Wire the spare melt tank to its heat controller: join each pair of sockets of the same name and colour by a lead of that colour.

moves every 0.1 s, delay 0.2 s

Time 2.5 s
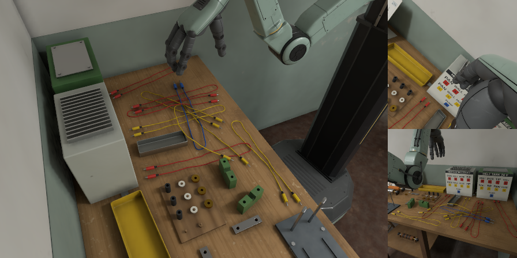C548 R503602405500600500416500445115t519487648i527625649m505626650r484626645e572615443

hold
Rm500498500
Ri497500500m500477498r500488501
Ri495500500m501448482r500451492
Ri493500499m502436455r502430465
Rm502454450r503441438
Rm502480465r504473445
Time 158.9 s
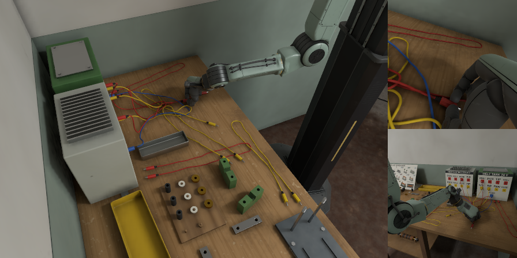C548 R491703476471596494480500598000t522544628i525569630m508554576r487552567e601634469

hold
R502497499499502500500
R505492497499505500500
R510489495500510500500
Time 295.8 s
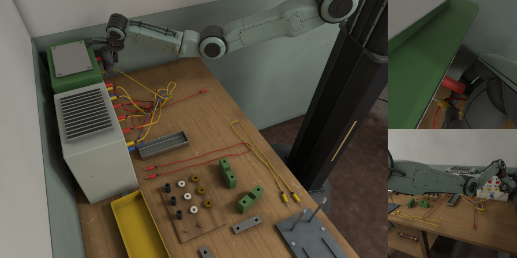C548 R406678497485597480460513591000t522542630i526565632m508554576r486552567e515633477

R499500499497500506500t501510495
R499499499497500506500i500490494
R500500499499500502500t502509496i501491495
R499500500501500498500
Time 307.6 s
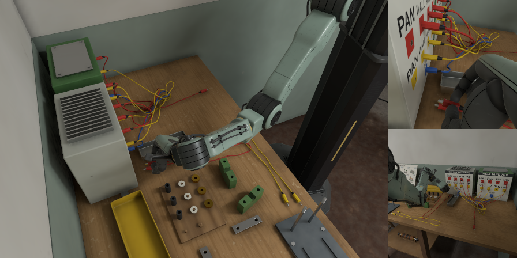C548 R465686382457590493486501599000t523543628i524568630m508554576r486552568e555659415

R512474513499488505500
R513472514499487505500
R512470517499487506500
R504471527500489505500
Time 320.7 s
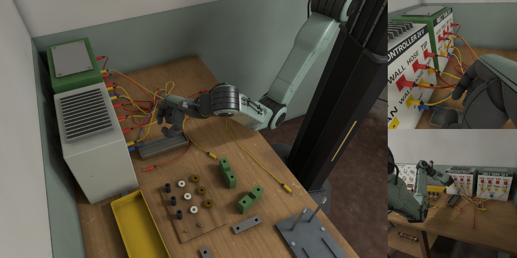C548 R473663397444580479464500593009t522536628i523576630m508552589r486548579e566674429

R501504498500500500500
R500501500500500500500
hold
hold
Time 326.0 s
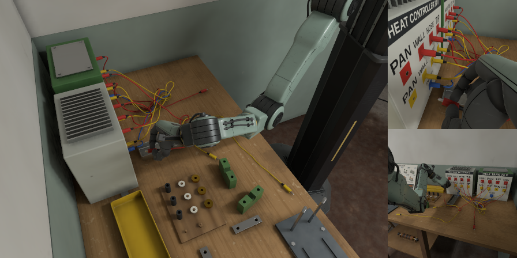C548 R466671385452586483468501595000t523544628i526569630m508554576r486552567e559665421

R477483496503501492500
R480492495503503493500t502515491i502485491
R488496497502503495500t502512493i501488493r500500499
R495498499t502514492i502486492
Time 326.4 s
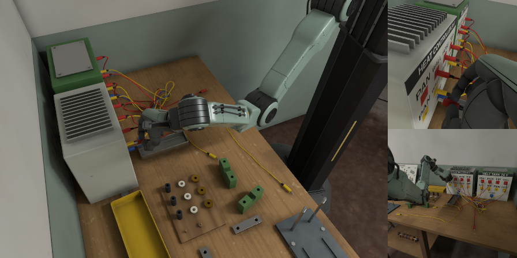C548 R459662384460590485466500594000t523544628i526569630m508554576r486552567e552657417

Ri503487493
R500500500t502509495i502491495m500500499
Rt501507497i501493497
hold
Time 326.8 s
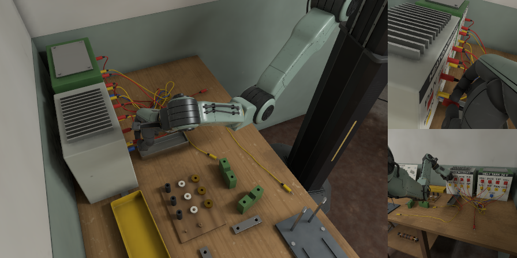C548 R457662384462592487467500595000t523544628i526569630m508554576r486552567e548652415

Rt501507496
hold
R500501500e501497501
Re502495501
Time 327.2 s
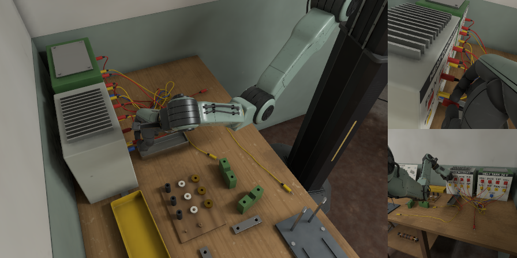C548 R457662384462592487467500595000t523544628i525569630m508554575r486552567e548652415

Re502494502
Re503492502
Re503490503
Re504489503
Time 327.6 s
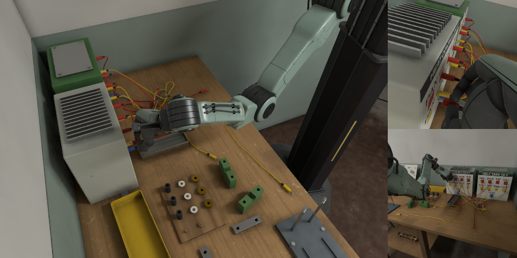C548 R456662384462592487467500595000t523544628i525569630m508554575r486552567e548650416

Re504488504
Re504487504
Re504486504
Re504486503
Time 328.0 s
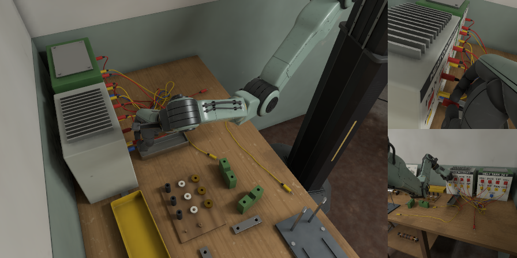C548 R456662384462592487467500595000t523544628i525569630m508554575r486552567e550645417

Re504486503
Re503486503
Re503487503
Re503488502
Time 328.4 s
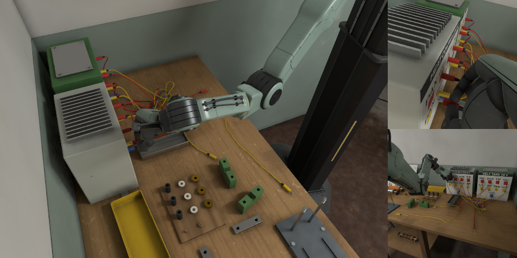C548 R456662384462592487467500595000t523544628i525569630m508554575r486552567e552639419

R500499500e502489502
Re501490501
hold
R501499500e501496500
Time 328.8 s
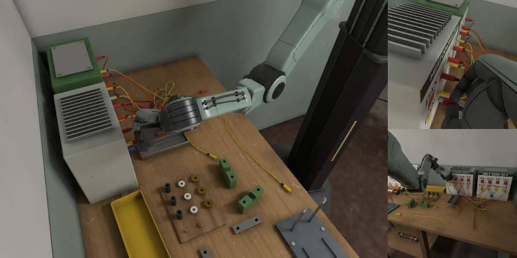C548 R456662384462592487467500595000t523544628i525569630m508554575r486552567e553633420

hold
R500499500
hold
hold
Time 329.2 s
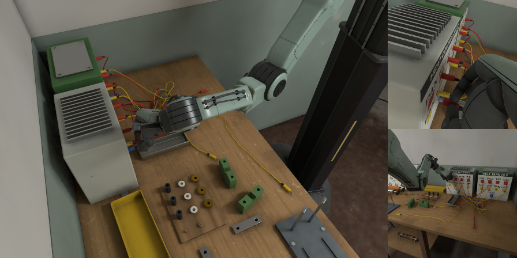C548 R457662384462592487467500595000t523544628i525569630m508554575r486552567e553631420

R500499500501500498500
R499499500502499495500
R499500500503498493500
R499500499503498493500
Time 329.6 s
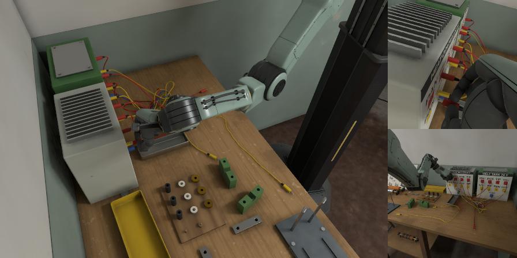C548 R457662384464592487467500594000t523544628i525569630m508554575r486552567e553631420

R499500499503499494500
R499499500502500496500
hold
hold
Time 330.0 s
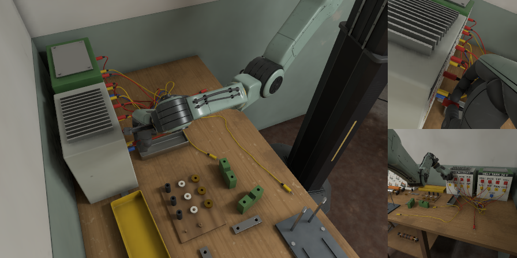C548 R457662383473596491465499594000t523544628i525569630m508554575r486552567e549626418

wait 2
R498501499500499500500
R495501498
R494500498
R495500498
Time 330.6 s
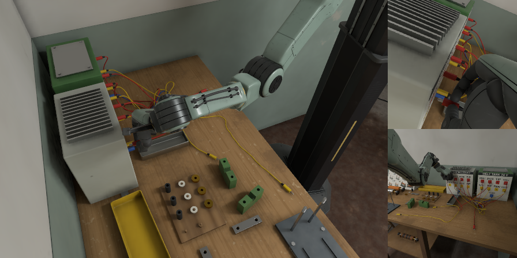C548 R456663383474596491465499594000t523544628i525569630m508554575r486552567e549625417

R495500498
R495499497
Rt503510495i502491495m500500501r500499501
Rt503512494i502489494
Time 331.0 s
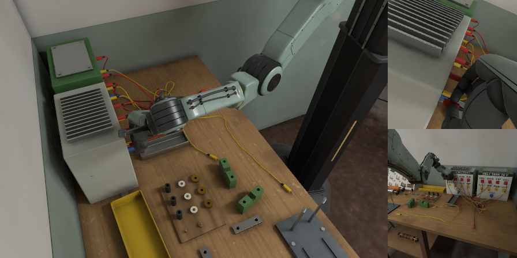C548 R454663383475596491464499593000t523544628i525569630m508554575r486552567e547623417

Rt503514493i502487493
Rt503516491i503485491
Rt503518490i503484490
hold
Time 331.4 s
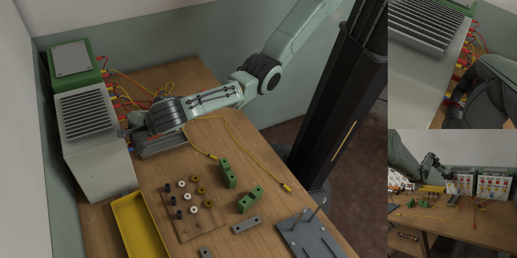C548 R454662382474596491464499593000t523544628i524569630m508554576r486551567e547622416

R498501500499500501500t503514493i502487493
R498500499498500503500t502510495i499489494
R499500499498500505500t503508495i500491495
R499500500497500507500t503507496i502493496
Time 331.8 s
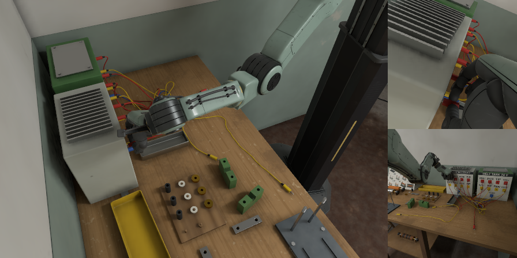C548 R453663382474596490464499593000t522544628i527569630m508554576r486551567e547623417

R499500500497500507500t502506497i501494497
R499500500498500505500
R499500499500500501500t502506498i500495498
R499500499501500498500t502505498i501496498
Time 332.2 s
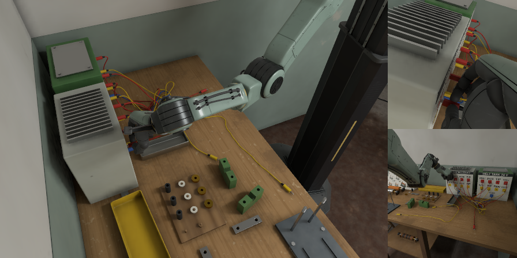C548 R453663382465593487464500593000t523544628i525569630m508554576r486551567e550628419

hold
hold
Rt502507497i501494497m500499501r500500501
Rt503514492i503487492m500499502r500500502
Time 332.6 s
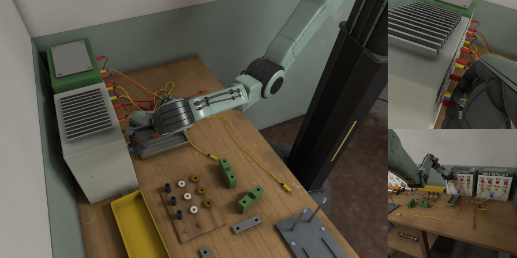C548 R453663382465593487464500593000t523544628i525569630m508554576r486551567e550627419

R498499499t504522487i504480487
Rt504523486i504479486r499500500
R496498498t504524486i503477485m500500499r500500499
R495499498
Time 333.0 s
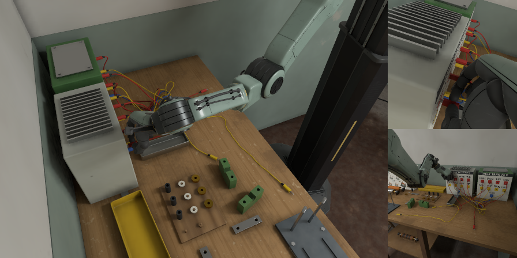C548 R453663382466593487464500593000t523544628i526569630m508553577r486551569e550627419

R494499498
R493500497m500501499r500500499
R492500497
R491500497
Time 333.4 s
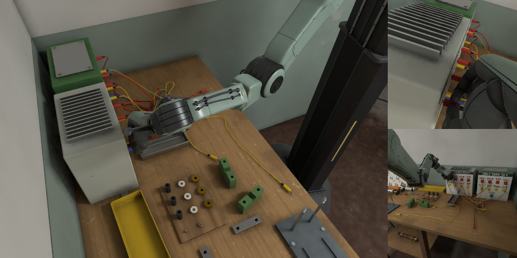C548 R452663381466593487464500593000t522545628i524569631m508553576r486551568e549626418

R490500496
R489500495t504523486
hold
hold
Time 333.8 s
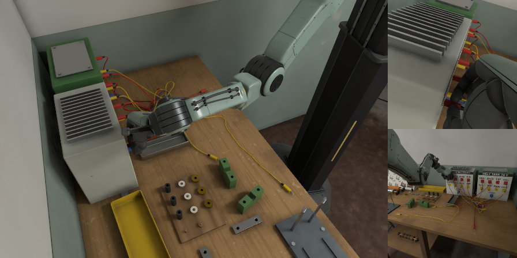C548 R452662381466593487464500593000t521545628i524569631m508554576r486551567e549625417

hold
hold
R490501496
hold
R490501496
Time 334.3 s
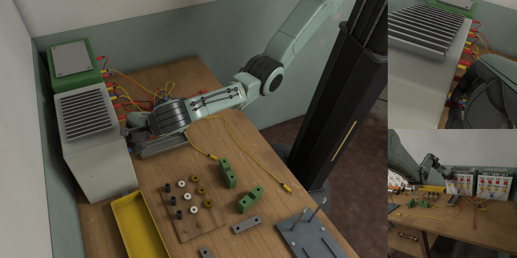C548 R451662381465593487465500594000t518545627i524569631m508554576r486551567e548624417

hold
hold
R495500498
R499500500
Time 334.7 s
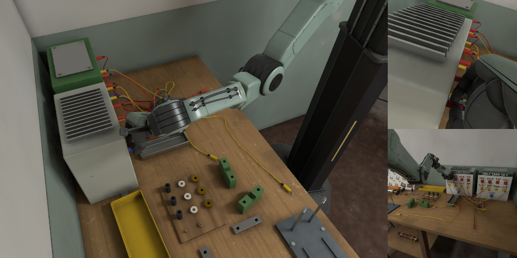C548 R451662381465593487465500594000t517545627i524569631m508554576r486551567e548624417

R501500500
R501500501
hold
Rt507521487i505478485r500501500
